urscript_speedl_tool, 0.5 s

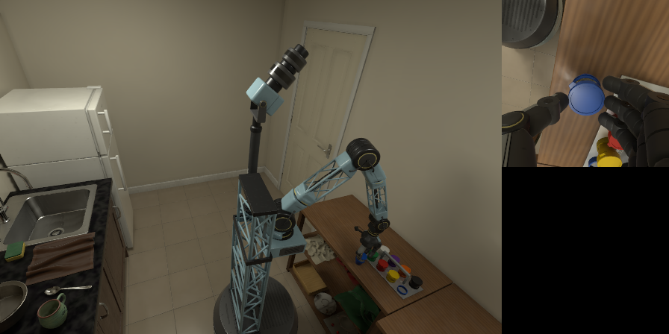R 761 1172 966, 0 100 0, 82 0 57, 50, tips 0 -36 176, 30 32 178, 0 38 178, -30 32 178. Base. Camera 1261, 4 53 85, 100 -7 0

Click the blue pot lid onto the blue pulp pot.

speedl(in_tool([0.007, -0.002, 0.055, 0.00, 0.00, 0.00]), a=5)
rq_move(195)
set_thumb([0.000, 0.000, 0.000])
set_index([0.000, 0.000, 0.000])
set_middle([0.000, 0.000, 0.000])
set_ring([0.000, 0.000, 0.000])
set_base([0.000, 0.000, 0.000])
